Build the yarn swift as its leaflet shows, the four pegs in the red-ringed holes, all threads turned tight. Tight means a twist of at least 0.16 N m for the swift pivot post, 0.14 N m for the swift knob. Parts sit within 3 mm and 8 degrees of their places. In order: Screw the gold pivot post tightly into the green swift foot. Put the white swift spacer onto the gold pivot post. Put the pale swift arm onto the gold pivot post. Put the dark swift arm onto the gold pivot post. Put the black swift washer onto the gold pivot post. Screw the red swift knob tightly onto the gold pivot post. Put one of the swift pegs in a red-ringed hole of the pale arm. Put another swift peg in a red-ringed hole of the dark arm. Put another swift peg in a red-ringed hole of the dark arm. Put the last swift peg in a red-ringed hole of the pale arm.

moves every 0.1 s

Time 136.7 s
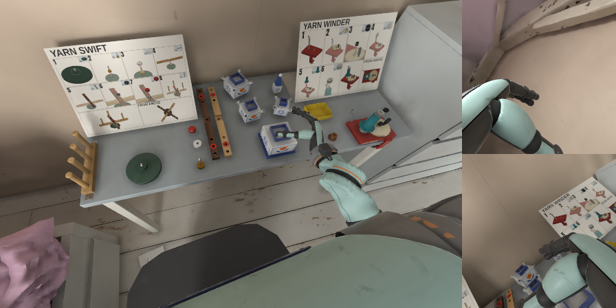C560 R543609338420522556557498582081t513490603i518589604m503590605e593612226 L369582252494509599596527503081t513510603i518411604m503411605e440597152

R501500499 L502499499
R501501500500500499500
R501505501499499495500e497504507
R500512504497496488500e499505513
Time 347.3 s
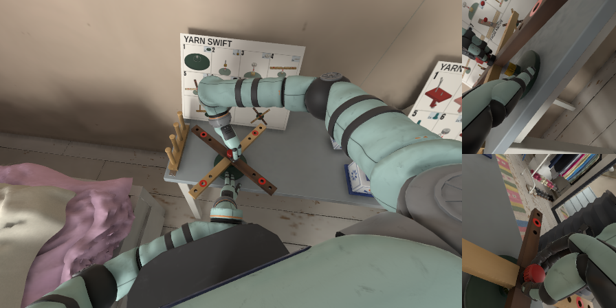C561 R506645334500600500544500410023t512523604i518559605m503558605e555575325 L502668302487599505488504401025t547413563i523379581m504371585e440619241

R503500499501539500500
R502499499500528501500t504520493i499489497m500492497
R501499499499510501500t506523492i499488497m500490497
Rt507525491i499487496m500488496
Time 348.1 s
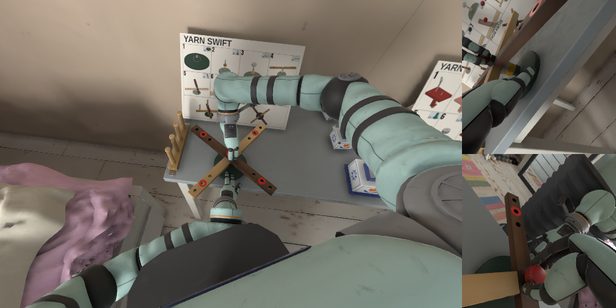C561 R507645334501600500502500400022t511524604i518557605m503559605e563575325 L502668302487599505488504401025t547413563i523379581m503371585e440619241

R500499499500513501500
R500499499500505501500
Rt508525490 Lm504515513
hold
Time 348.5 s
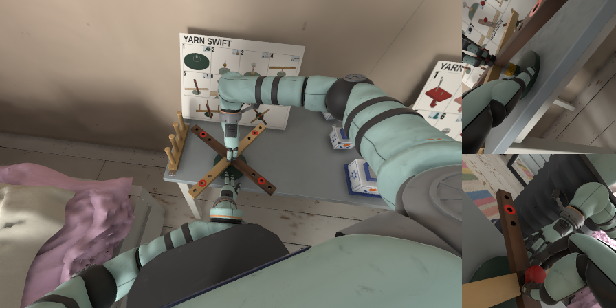C561 R507645334500600500494500400022t511524604i518557605m503559605e566575324 L502668302487599505488504401025t547413563i522380582m503371585e440619241

R500499500500502500500
R500499499500510500500 Lm504514513
R500499499500517500500
R500499500500513501500
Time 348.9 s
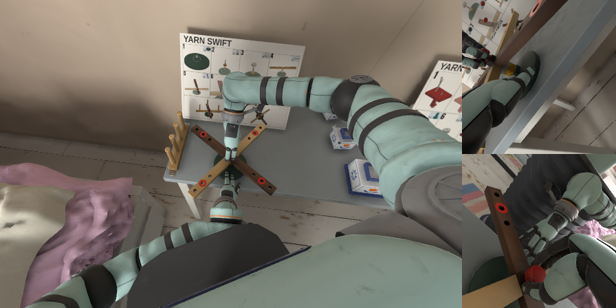C561 R507645334500600500479500402022t512524604i518557605m503559605e568576324 L502668302487599505488504401025t547413563i522380582m503371586e440619241

hold
hold
hold
R499499499500511500500 Li499500500
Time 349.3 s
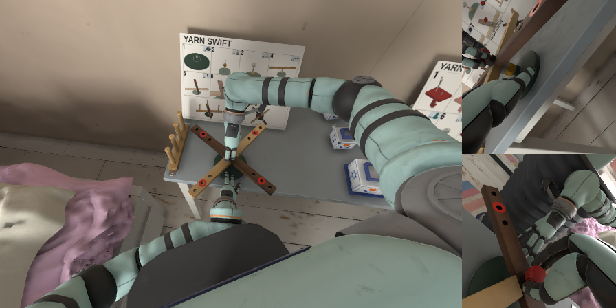C561 R507645334500600500475500403022t512524604i518557605m504559606e570576324 L502668302487599505488504401025t547413563i522380581m504371585e440619241

R499499499500519500500
R500499500500513501500 Li500500499
R500499500500505501500 Li501500500
hold
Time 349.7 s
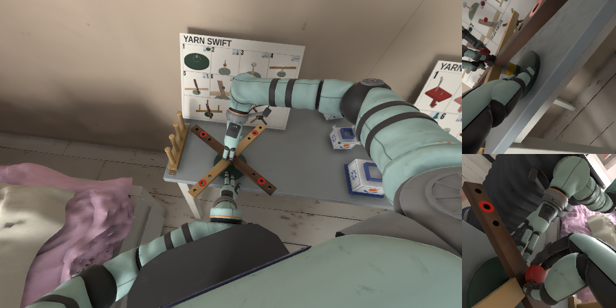C561 R507645334500600500461500408022t510524604i518557605m503559606e574576323 L502668302487599505488504401025t547413563i523379581m504371585e440619241

Lm504515513
R500499500500502500500t510526489i498487496m501487495
R500499500500508500500t510527489i498486496
R500499500501513500500
R500499500501509500500t511527488i498486495
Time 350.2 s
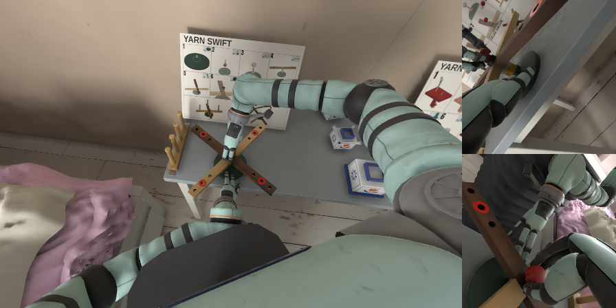C561 R507645334500600500452500412021t513525604i518556605m504560606e576576322 L502668302487599505488504401025t547413563i523380581m504371586e440619241

R499499500500504501500
Rt503524489m500486494
Rt496517493m500486494
Rt493513495i500488496m500488497
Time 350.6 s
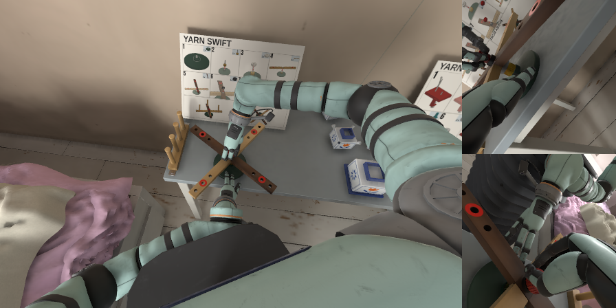C561 R507645333500600499450500414000t524541598i517551603m504556604e577577322 L502668302487599505488504401025t547413563i523379581m504371585e440619242

R500498503t495509497m500489497 Lm504515514
R503498501t495500500i500495498m500494498
R507499498t492483505i500507501m500504499 Li499500500
R511499496t490470507i500516502m501510500
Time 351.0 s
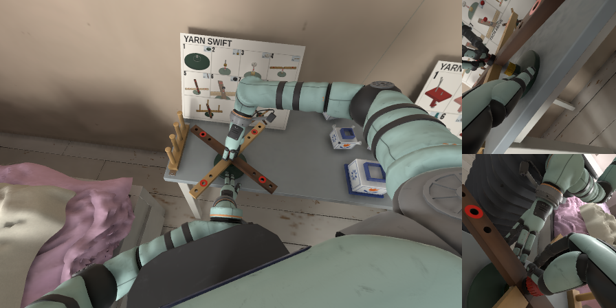C561 R508645332500600500449500414000t522543598i518549603m503556605e579577321 L502668302487599505488503401025t547413563i523379581m504370585e440619242

R512499495t491478507i500507503m501500501e503496501
R508500496t494484502i500506501m500503501
Rt498490500i500506500m500506500
Ri500507500m500507500
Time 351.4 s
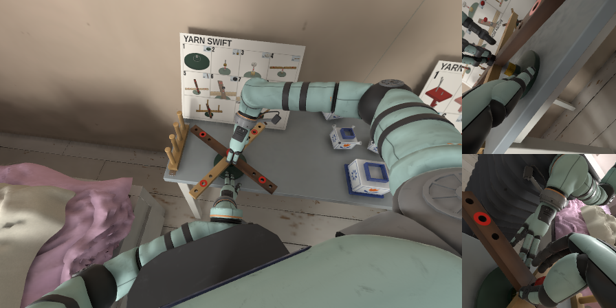C561 R511645331500600500449500414034t512516605i518562605m503563605e582575320 L502668302487599505488504401025t547413563i522379581m504371585e440619241

Lm503516514
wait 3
Lm502516514
hold
hold
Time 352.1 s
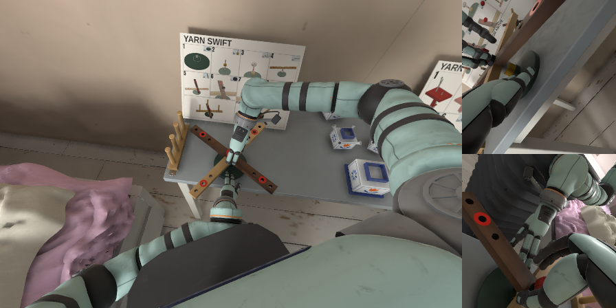C561 R511645330500600500449500414043t512511604i518567605m504567605e582575320 L502668302487599505488504401025t547413563i522379581m504371585e440619241

R498499501500495500500
R495500504500490500500 Li501500500
R493500505500487500500
R492499505500485500500
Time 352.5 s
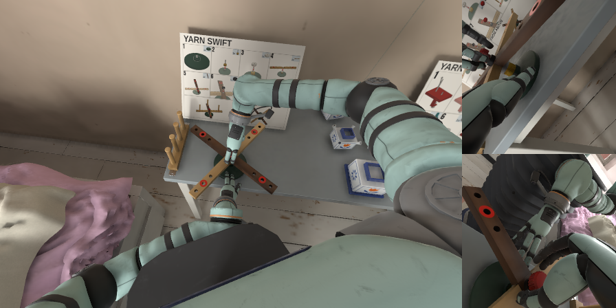C561 R508645332500600499464499407043t512511604i518567605m504567605e576576322 L502668302487599505488504401025t547413563i523379581m504371585e440619241

R493499504501487500500 Lm503517514
R496499503501491500500
R499499501500495500500
R500499500
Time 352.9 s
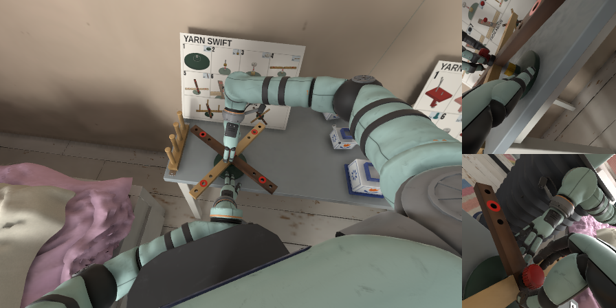C561 R506645334500600500476500403043t512511604i518567605m504567605e570576324 L502668302487599505488504401025t547413563i523379581m504371585e440619241

Lm502517515
hold
R502500499500498500500t500503500i500498500m500498500
R502500499500489500500t501507500i500496500
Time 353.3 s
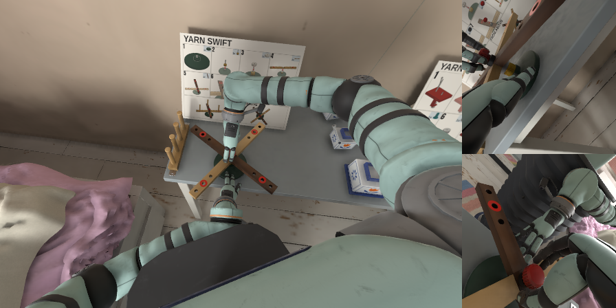C561 R506645334500600500479500402041t513513604i518566606m504566605e569576324 L502668302487599505488504401025t547413563i523379581m504371585e440619241

R501500499501480500500t500502500i500498500
R501499500501480500500
R501499500500483500500t500501500i500498500m500497500
R501500499500480500500t500506499i500495499m500498499
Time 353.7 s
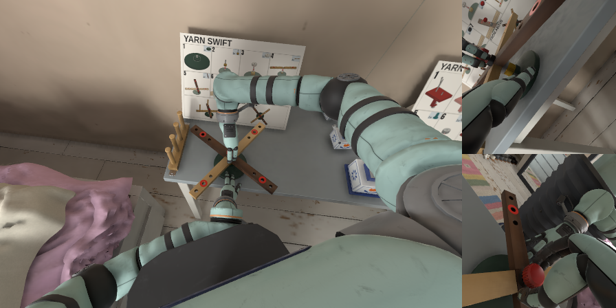C561 R506645334500600500509500400036t513515604i518563605m504564605e563575325 L502668302487599505488504401025t547413563i523379581m504371585e440619241

R501499499500477500500t500501500i500498500m500498500
R501499499500485500500t500506499i500495499m500497499
Rt500498500i500501500m500499500
hold
